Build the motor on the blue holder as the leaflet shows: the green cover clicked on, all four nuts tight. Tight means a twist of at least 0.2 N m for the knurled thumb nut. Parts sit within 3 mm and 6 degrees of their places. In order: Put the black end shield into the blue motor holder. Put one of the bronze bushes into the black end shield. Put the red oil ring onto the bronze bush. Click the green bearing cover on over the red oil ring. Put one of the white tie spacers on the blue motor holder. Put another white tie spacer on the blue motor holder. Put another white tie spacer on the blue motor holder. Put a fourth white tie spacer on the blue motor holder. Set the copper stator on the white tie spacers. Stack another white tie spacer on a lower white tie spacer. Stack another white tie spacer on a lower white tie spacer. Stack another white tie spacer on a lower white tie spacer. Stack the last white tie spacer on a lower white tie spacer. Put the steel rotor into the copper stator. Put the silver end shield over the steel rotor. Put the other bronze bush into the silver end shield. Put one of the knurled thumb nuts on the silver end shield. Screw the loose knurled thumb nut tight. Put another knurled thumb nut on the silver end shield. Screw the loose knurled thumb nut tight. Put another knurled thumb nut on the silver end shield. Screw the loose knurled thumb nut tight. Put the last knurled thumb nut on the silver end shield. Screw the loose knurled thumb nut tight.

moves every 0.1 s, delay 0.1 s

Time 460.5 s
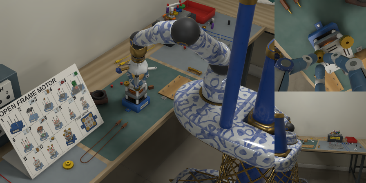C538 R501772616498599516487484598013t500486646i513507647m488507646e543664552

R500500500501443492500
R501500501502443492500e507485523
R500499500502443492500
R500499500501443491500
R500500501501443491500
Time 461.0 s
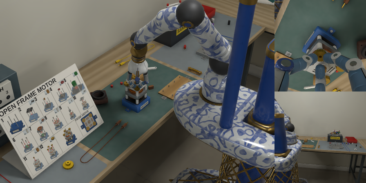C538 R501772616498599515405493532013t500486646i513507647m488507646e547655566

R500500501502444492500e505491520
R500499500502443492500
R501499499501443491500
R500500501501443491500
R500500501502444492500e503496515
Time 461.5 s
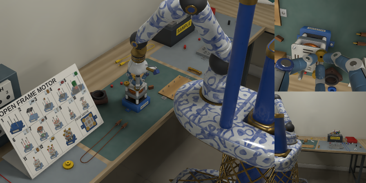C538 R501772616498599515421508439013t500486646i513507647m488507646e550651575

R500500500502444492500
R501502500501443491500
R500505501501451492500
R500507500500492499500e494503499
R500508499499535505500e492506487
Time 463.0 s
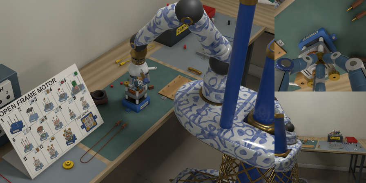C538 R501774615498599515407492537011t500486646i513507646m490506646e544658561

R500504501498558509500e490519475
R500504501498559509500t500499500m491504504
R500504500498559508500
R499504500498559509500i501498500m489503505
R499501500499558509500e493523478
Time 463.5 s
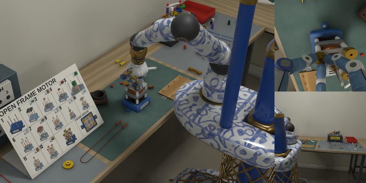C538 R501774616498599515492485598012t500485646i511510647m491508645e540668549

R500498500499550507500m488502505
R500496499499511502500m487501505
R500494500500467496500t500501500i500499499m500499499e507485511
R500495501501447493500m506498497e509479517
R500498500502443492500m507498497e509478521
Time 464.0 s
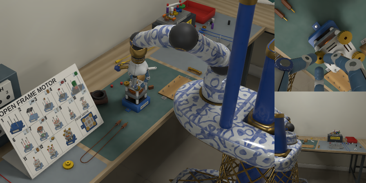C538 R501772616498599515509485598017t500485646i512507647m481509649e542667549

R500499500502443492500m505499498
R500499501501443492500
R500499501501443492500e507483523
R500500500502443492500
R501500500502443491500
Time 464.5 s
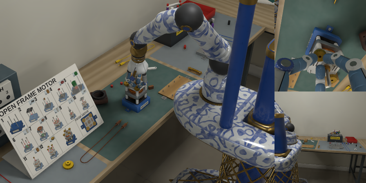C538 R501772616498599515415490552013t500486646i512507646m487508647e546657562

R500499500501443491500
R500499500501444492500
R500500500501444492500e505492519
R500500501502443491500
R500500501502443491500
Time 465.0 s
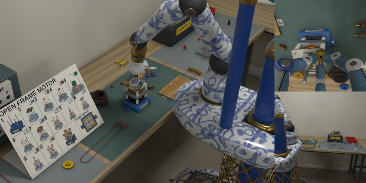C538 R501772616498599515414506449013t500486646i512507646m487508647e549651574

R501499500501443492500
R501500500501443492500e504495516
R500503501501443491500
R500505501501451492500
R500507500500492499500
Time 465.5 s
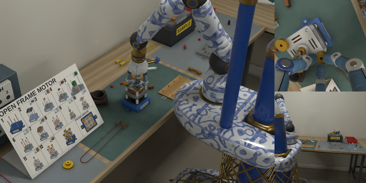C538 R501773616498599515506515401013t500486646i512507646m487508647e550649583

R500507499499535506500e492506488
R500506499499554508500
R500505501499558508500m499500501
R501504501499559508500
R501504501499559508500i499502501m498499502e492509478
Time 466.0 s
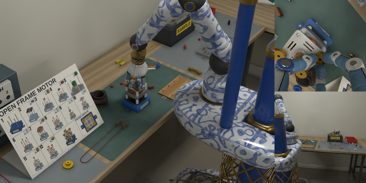C538 R501775615498599515441511420012t500486646i513505645m488508646e548651576

R500504501499559508500i500503502e492511476
R499503501499559509500e492512477
R500503501498559509500i500504502
R500504501498559508500e491514476
R500504501499559508500i500504502e490517473
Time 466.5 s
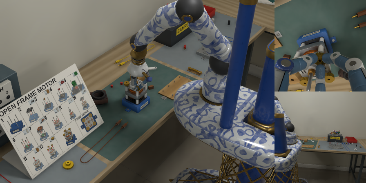C538 R501775615498599515401495516012t500486646i512506646m487508647e545657564

R499503501499558508500t500499501e491518474
R500503501499559509500i501504502m500498500
R500503501499558509500
R499503500499558508500e490522476
R499502501498558508500t500498501i499501500e490525475
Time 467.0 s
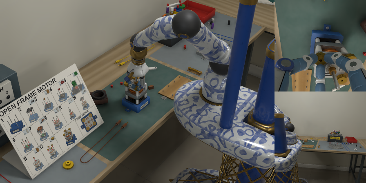C538 R501775616498599515470485594014t500486646i514509648m488508647e541667550

R499499501499558509500i499500500
R499497500499554508500i499499499m499498499
R499497500499535506500i499498499
Rm500500499
Rt500501499
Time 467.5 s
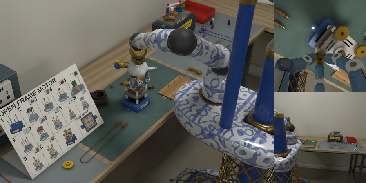C538 R501774616498599515553488584014t500485647i512509647m487506646e539674543

Ri500499499m501502500
R500499500500496499500
R500497500501476496500e503493505
R500495501502455493500
R500496501502445492500
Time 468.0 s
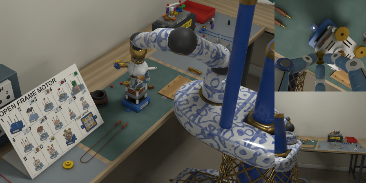C538 R501773616498599516530486594012t500486646i512507646m488507646e541670546

R500498500501443492500e508477521
R500500500501443492500
R500500500501443492500
R501499501502443491500
R501499501502443491500e507485522
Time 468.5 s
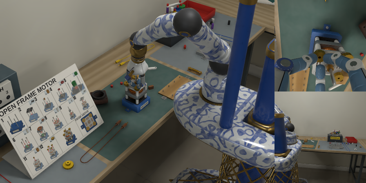C538 R501772616498599515429488569013t500486646i512507646m488508646e545658559

R500500500501443492500
R500500500501443492500
R500499500501444491500e506491520
R500499500502443491500
R500500500502443492500
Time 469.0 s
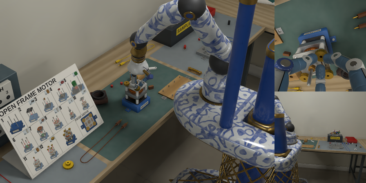C538 R501772616498599515402501479013t500486646i512507646m488508646e548653569

R501500501501444492500e504493518
R500499501501443491500
R500500500501443491500
R500503500501443491500
R500505500501451493500
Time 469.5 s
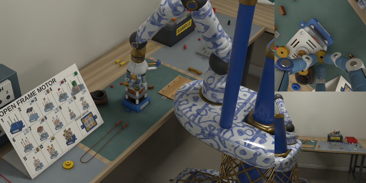C538 R501772616498599515485515402013t500486646i512507646m488508646e550649582

R500507500500491499500e495503499
R501507500499534505500e491506487
R501506500499554508500
R500505501499558508500m497500502
R500504501499559508500m496499503
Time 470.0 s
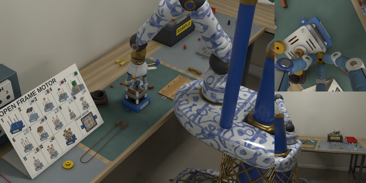C538 R501774615497599515459513410011t500486646i513506646m490508644e548651577

R500504501499559508500i499501501e492510477
R500504501499559508500i499502501m495500503e491512475
R500504501499558508500m495500503e491512476
R500504501499558508500m494500503e491513477
R500504501499559508500i500502502e491515476
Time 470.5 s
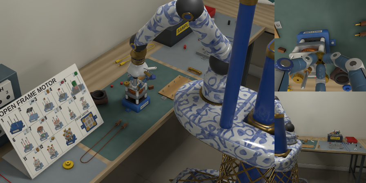C538 R501775615498599515401500484011t500486646i512506646m490507645e546655568

R500504501498559508500t500500501i501502502m494500504e491517475
R500504501498558509500e491518475
R500504500499558509500t500499501m493501504
R500504500498559508500
R500503501498559508500m497501501e490522478
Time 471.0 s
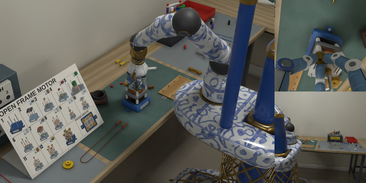C538 R501775616498599516450485585014t500487646i513508648m485507649e541665552

R499502501499559509500i500500499m500500499
R499499500499558509500e494523478
R499496500499551508500t500498501m502499498
R499494501500510502500m503499498
R500493500501466495500t500500499i500499500e507485510
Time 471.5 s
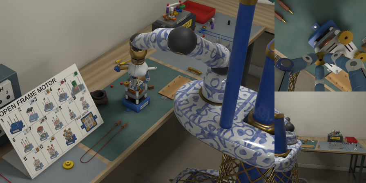C538 R501774616498599516542486590015t500485647i513508647m485508648e539673544

R501496501501447492500t500501499m502500499e508479517
R500499500501443492500e508478521
R500499500501443492500
R501499500502443492500
R500500500502443492500
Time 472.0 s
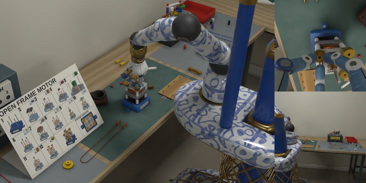C538 R501772616498599515446486583013t500485646i513507647m487507647e544661556

R500500500501443491500e506485523
R500499501501443491500
R500499501502443492500
R501499501502443492500e505489521
R501500500501443491500
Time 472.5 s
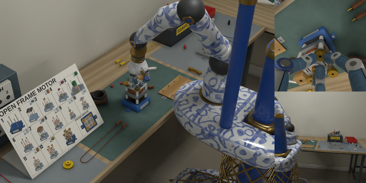C538 R501772616498599516401499490013t500485646i513507647m487507647e548653568

R500500500501443491500
R500500501501443491500
R500499500502443492500e505495516
R500500500502443492500
R501502500501444491500
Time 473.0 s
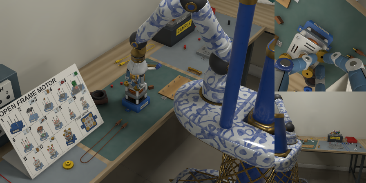C538 R501772616498599516454513412013t500485646i513507647m487507647e550650577

R500505501501452492500
R500507500500491499500
R500508499499534506500e492506488
R500505500499554508500e492507481
R500504500499558508500i499502500e492508480
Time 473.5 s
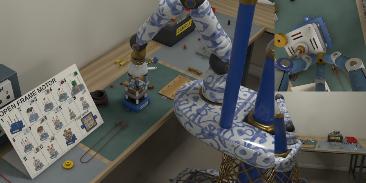C538 R501775615498599516480515403013t500485646i513505646m487507646e548651578

R499503501499558509500m500500501e493508480
R499503501499559509500
R499503501498558509500i498503501
R499503501498559509500i498504501e492512477
R500503501499558508500
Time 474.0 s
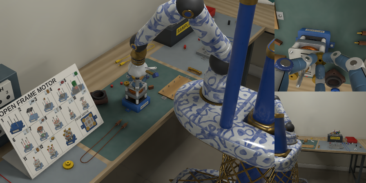C538 R501775616498599515404502474013t500485646i514505646m488507646e545655568

R499503500499558508500i498504501
R499503501499558508500t500500501i498504501e492516475
R499503501499558509500i498504501
R499503501499559509500i498504501e491520475
R500503501498559509500
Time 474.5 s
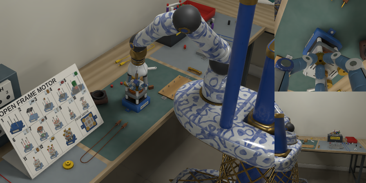C538 R501775616498599516425488565013t500486647i513507647m487507647e543661557

R499503501498558509500e491523476
R499502501498558508500i498502500
R499499500499558508500t500499500
R499497500499554508500i500498499m499499501e496521481
R500497500499534506500i501497499
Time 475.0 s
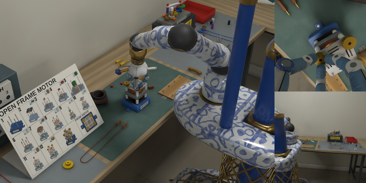C538 R501774616499599516535486593014t500485647i511511647m488508647e539675543

R499498500500512502500m500499500
hold
R500500500500500500500
R501499500500496500500
R501497500500476497500
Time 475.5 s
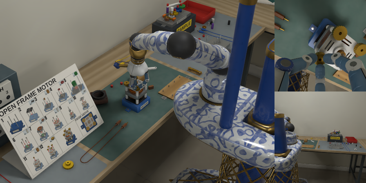C538 R501774616498599516553488584013t500485647i512508646m487507647e539676542

R500495500501454493500
R500496500502444492500e508478517
R500499500502443492500e507480518
R500500500501443492500
R500499501501443492500
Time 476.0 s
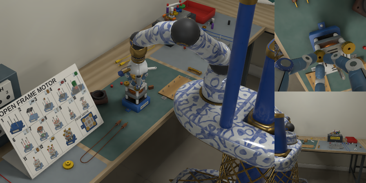C538 R501772616498599516476484596013t500485647i512508646m487507647e542666549

R501499501502443492500e508482523
R500500500502443491500
R500500500502444491500
R500499501501443492500
R501499501501443492500e506489522
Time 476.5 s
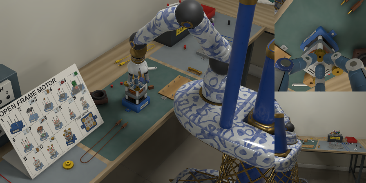C538 R501772616498599516401496511013t500485647i512508646m487507647e547654566

R500500500501444491500
R500500499502444491500
R500499501502443492500
R501499501501443492500
R501500500501443491500e503496515
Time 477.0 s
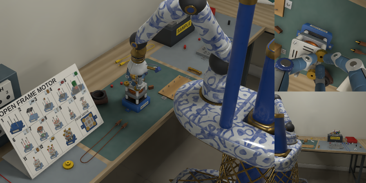C538 R501772616498599516436511424013t500485647i512508646m487507647e549651575

R500503500501444491500
R500505500501452493500
R500507501500492499500
R500507500499534505500
R500505499499553508500e492507481
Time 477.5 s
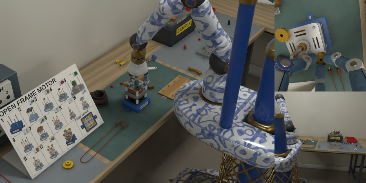C538 R501775616498599515500515401013t500485647i513507647m487507647e549650581

R500504500499558509500m500501500
R500504500499558508500
R500504501499559508500i499502501
R499503501499559508500i499503501e492512477
R499503501499559509500
